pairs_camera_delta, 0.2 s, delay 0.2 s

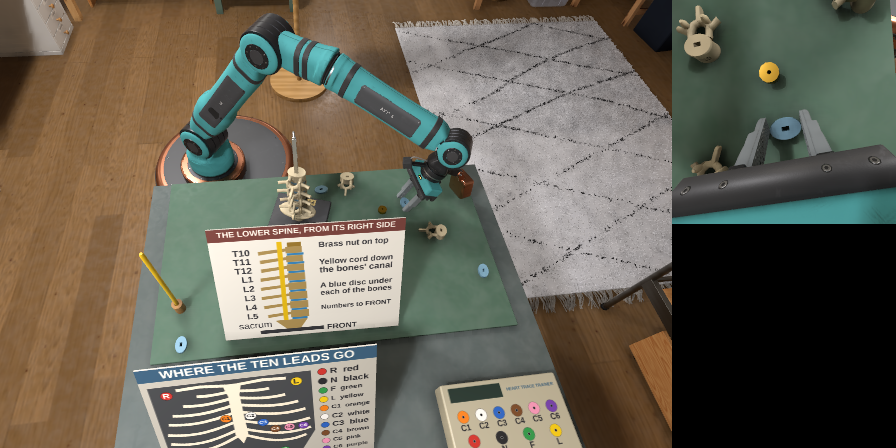R 201 -67 1186, -46 57 68, -26 -82 51, 40. Base. Camera 989, 4 -53 -84

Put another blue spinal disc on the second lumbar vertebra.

position x=-39 y=-39 z=-73 rotation rx=+0.6 ry=-5.9 rz=-9.1 grip=-4 | base forward=+0 left=+0 turn_left=+0.0
